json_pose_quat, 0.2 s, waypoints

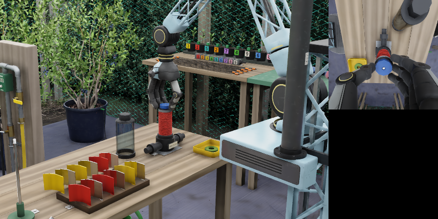R 663 17 203, 0 0 -100, 99 12 0, 40, tips 0 -32 176, 30 27 178, 0 32 179, -30 25 178. Camera -770 1302 745, 72 -64 -28, -66 -75 0
{"arm": {"position": [0.663, 0.017, 0.203], "rotation": [0.001, -0.664, -0.748, -0.001], "gripper": 0.040, "thumb": [0.000, -0.032, 0.176], "index": [0.030, 0.027, 0.178], "middle": [0.000, 0.032, 0.179], "ring": [-0.030, 0.025, 0.178]}}

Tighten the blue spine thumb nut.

{"arm": {"position": [0.660, 0.017, 0.203], "rotation": [0.002, -0.666, -0.746, -0.001], "gripper": 0.024, "thumb": [0.000, -0.008, 0.167], "index": [0.030, 0.017, 0.174], "middle": [0.000, 0.015, 0.174], "ring": [-0.030, 0.016, 0.174]}}
